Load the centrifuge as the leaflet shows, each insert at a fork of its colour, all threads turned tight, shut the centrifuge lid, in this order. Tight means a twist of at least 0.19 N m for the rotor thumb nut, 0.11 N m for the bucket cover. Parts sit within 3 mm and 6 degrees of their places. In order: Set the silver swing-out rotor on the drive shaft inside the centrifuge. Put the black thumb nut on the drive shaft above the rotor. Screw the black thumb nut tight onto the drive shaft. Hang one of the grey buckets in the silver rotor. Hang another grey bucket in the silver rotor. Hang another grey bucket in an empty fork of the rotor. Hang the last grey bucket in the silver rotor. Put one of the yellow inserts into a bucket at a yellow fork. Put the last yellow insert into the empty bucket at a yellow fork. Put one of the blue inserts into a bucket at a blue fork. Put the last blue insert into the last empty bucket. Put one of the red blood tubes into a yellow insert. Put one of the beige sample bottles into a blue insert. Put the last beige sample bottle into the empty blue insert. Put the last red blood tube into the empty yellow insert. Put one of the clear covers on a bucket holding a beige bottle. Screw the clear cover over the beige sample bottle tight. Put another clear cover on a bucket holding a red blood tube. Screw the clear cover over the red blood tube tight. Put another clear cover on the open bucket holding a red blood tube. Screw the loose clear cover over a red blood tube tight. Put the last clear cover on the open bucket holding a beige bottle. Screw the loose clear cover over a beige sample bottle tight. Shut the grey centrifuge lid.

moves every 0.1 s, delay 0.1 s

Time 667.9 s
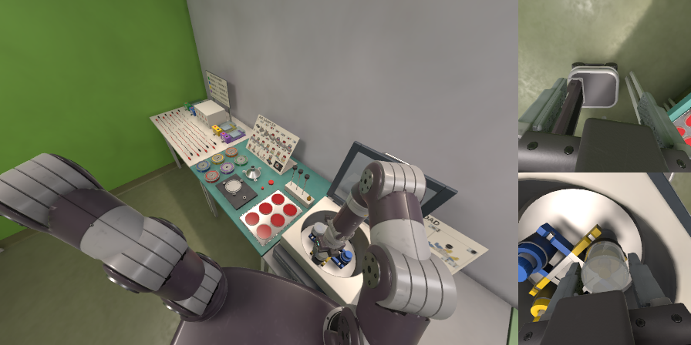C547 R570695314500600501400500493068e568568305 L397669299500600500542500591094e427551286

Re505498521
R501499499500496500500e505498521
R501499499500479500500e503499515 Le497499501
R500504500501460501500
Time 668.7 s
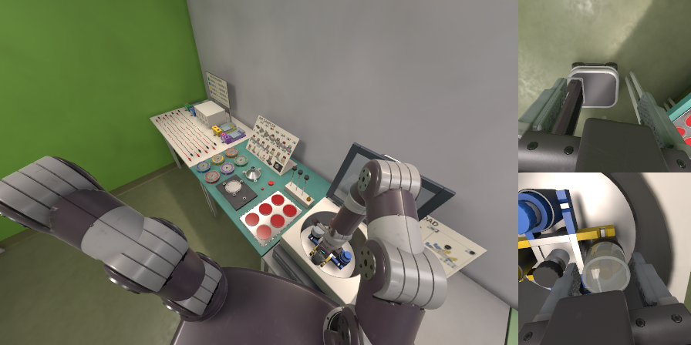C548 R570697314500600501433501426068e569570307 L397671299500600500542500591094e426552286

R500499499500449500500
R501500499500449500500
R501500499500450500500
R501499499501450500500
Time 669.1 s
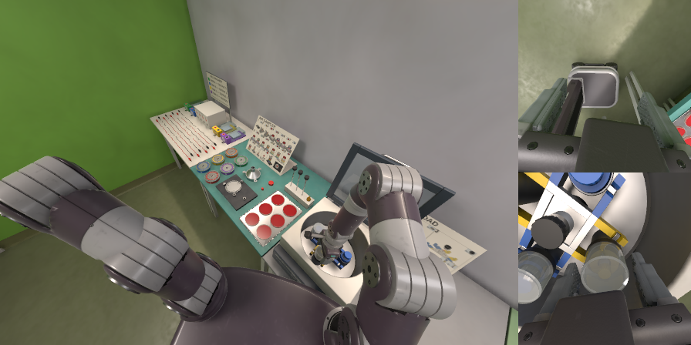C548 R570696314500600501505501400068e568570305 L397671299500600500542500591094e426552287

R501500499500450500500
R501499499500450500500e499501500
R500499499500449500500
R500499499500449500500e499500499
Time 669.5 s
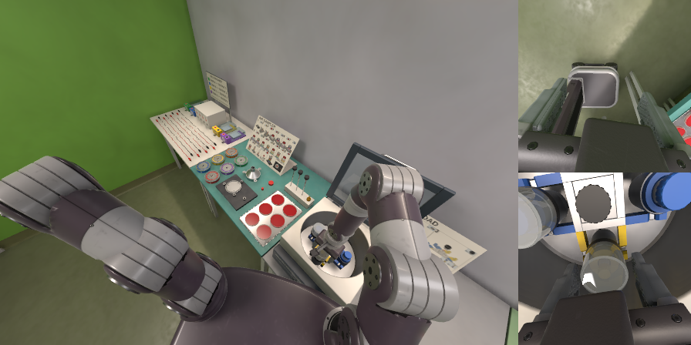C548 R570696314500600501574500432068e568570304 L397671299500600500542500591094e426552287

R501500499500450500500
R501500499500450500500e500501500
R501500499500449500500
R501499499500449500500
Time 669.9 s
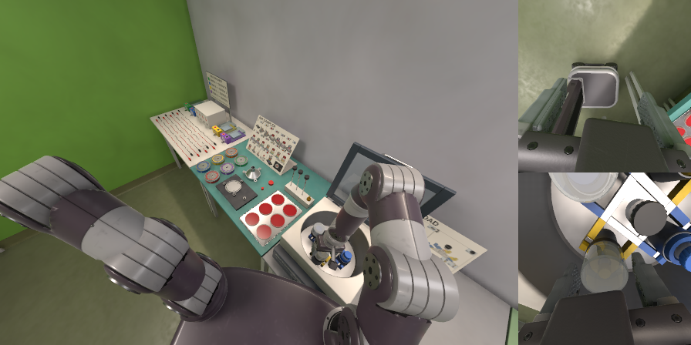C548 R570696314500600501600500504068e568570304 L397670299500600500542500591094e427552286

R501499499500450500500e499500500
R500500499500450500500e498501499
R500500500500450500500
R501499500500450500500e499500500
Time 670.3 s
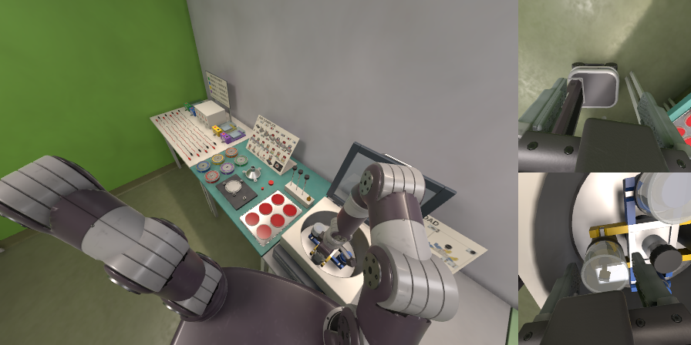C548 R570695314500600501568499573068e568569304 L397670299500600500542500591094e427552286

R501499499500449500500
R501499499500449500500
R501499499500450500500
R501500499501450500500 Le496498502
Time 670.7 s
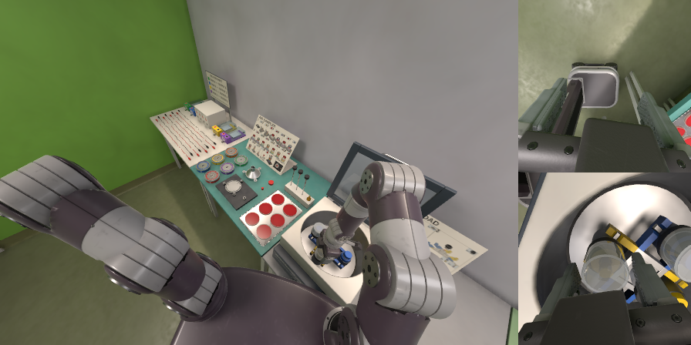C548 R570695314500600501497499600068e568569305 L397670299500600500542500591094e427551286

R500500499501450500500
R500499499500450500500
R501499500500451500500e499500501
R501500500500457500482
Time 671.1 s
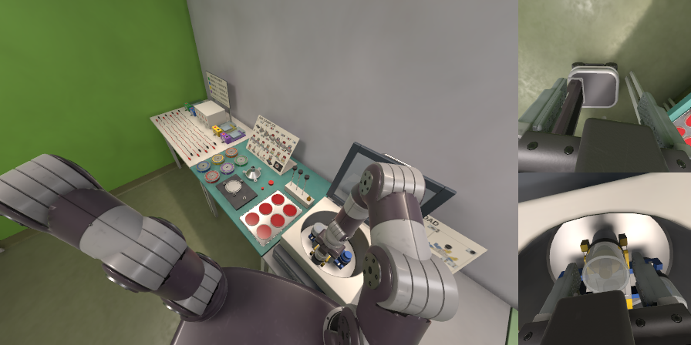C547 R570695314500600501428499569068e568569304 L397670300500600500542500591094e426551287

R501500499500474500500e499500500
Re504498520
Re504498520
Re504498520
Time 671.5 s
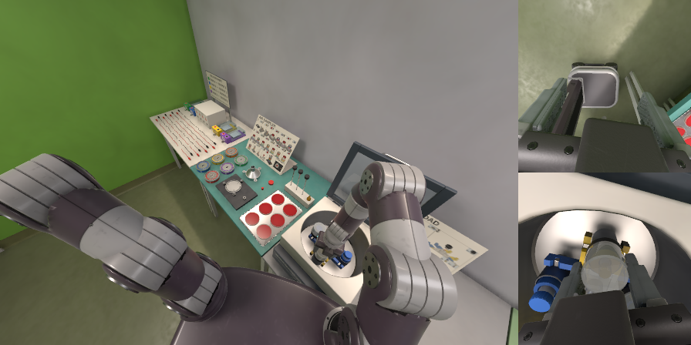C548 R570695314501600501410500543054e568569304 L397670299500600500542500591094e427551287

R501499499500501500496e504498520
Re504498520
R501499499500500500500e504498520
Re504498520
Re504498518
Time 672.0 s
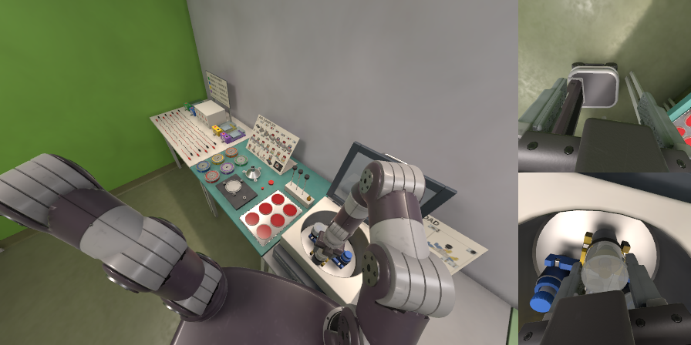C547 R570695315501600501410500543054e568569305 L397670299500600500542500591094e426551287

Re504498517
hold
hold
R500499499501522500500
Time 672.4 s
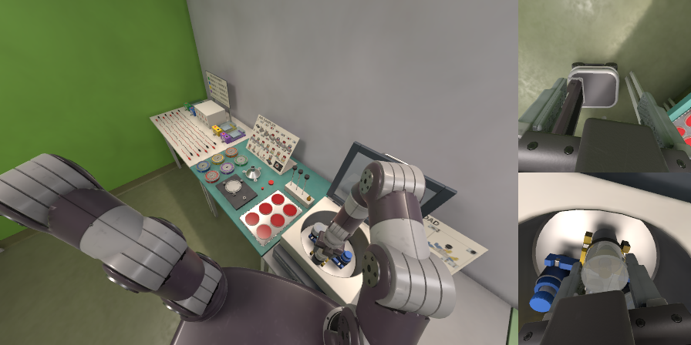C548 R570695314501600501410500543054e568569305 L397670299500600500542500591094e426551287

R500500500500544500500
R500500500500551500500
R501500499500552500500
R501500499500553500500
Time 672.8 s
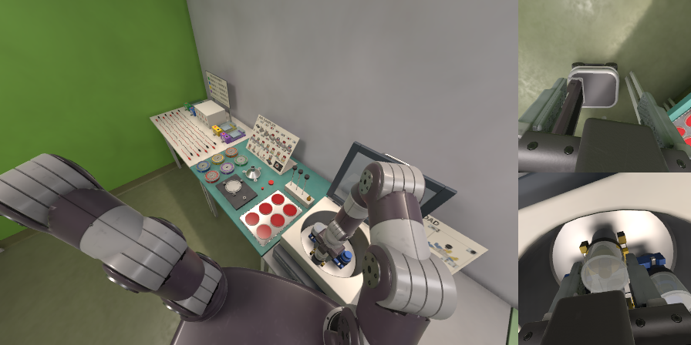C548 R570695315501600501452499588054e568569305 L397670299500600500542500591094e426551287

R501500499500553500500
R501500499501552500500
R501500500501552500500
R501500500500552500500
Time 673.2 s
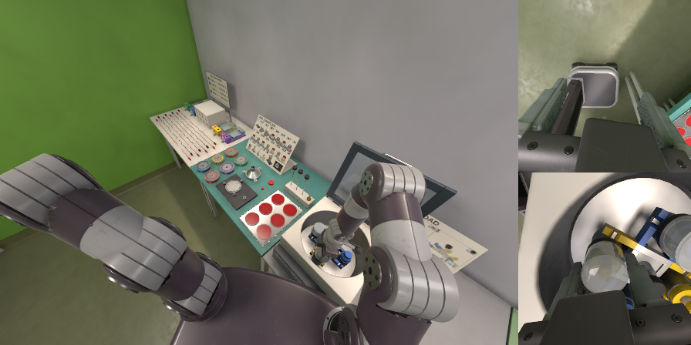C548 R570695314501600502531498595054e568569304 L397670299500600500542500591094e427551287

R501500500500552501500
R501500500500552501500
R501500500500552500500
R501500500501552500500
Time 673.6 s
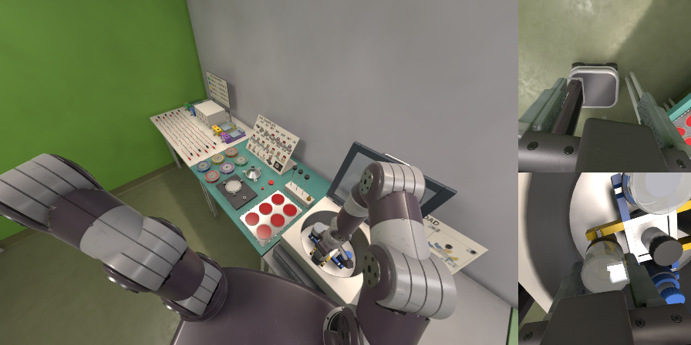C548 R570695314500600501590499544054e568569305 L397670299500600500542500591094e426551287

R501500500501552500500
R501500500500552500500
R501500500500553500500
R501500500500553500500
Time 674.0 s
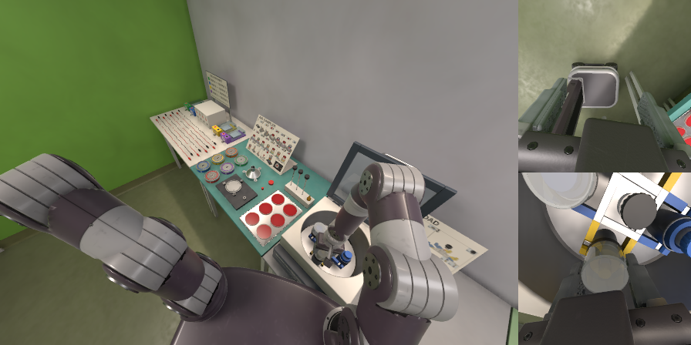C547 R570695315501600501594500465054e568569304 L397670300500600500542500591094e427551287

R501500500501552500500
R501500500501552500500
R501499500500552500500
R502499500501548501500
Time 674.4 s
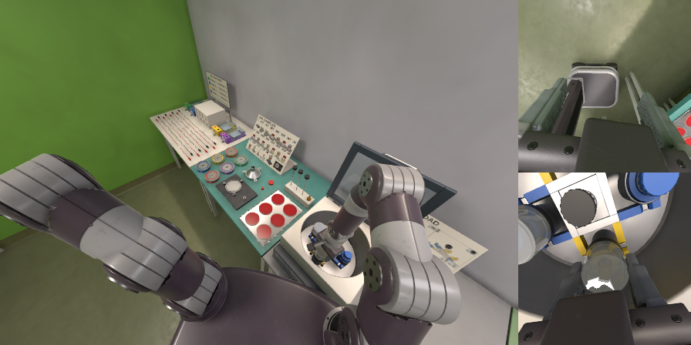C547 R570695315501600501540501408054e568570304 L397670300500600500542500591094e427551287

R502500499501542501500
R501500499500526500500
R500500499500510500495
hold
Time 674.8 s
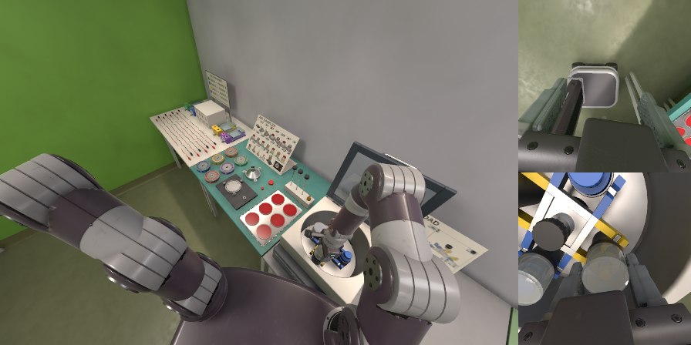C548 R570695314500600501492501400055e568569304 L397670299500600500542500591094e426551287

hold
hold
hold
hold
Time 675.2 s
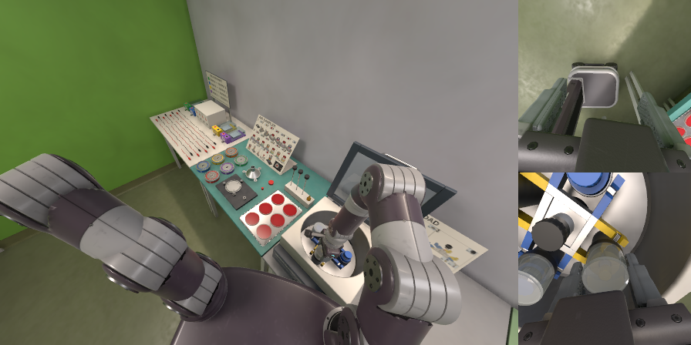C548 R570695315501600501492501400054e568569304 L397670299500600500542500591094e426551287

hold
R501500498
hold
hold
hold
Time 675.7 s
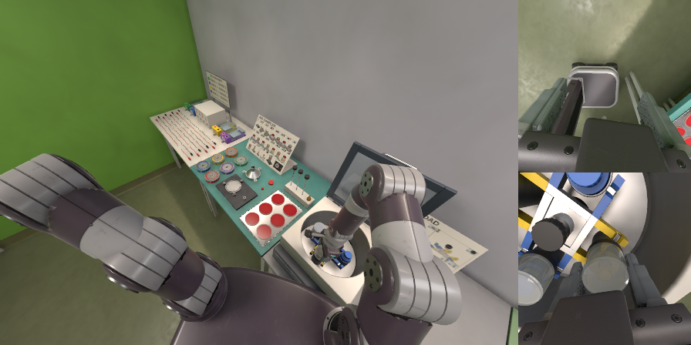C548 R570695314501600501492501400054e568569303 L397670299500600500542500591094e427551287

R501500498500501500514
hold
hold
R500499500
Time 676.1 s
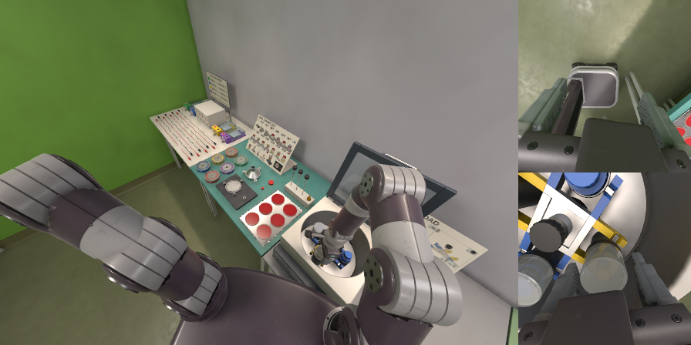C548 R570695314500600501492501400068e568570303 L397670299500600500542500591094e426551287

hold
hold
hold
R501491499
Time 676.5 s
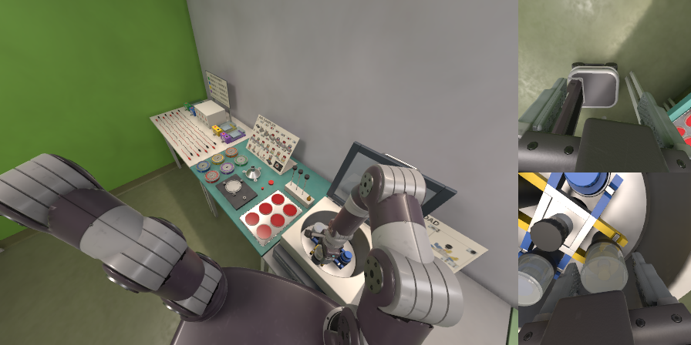C548 R570695314501600501491501400068e568570303 L397670299500600500542500591094e427551287

R501483499
R503479497499498500500
R506478494499494501504e502481484
R514483488500485501500e509484482
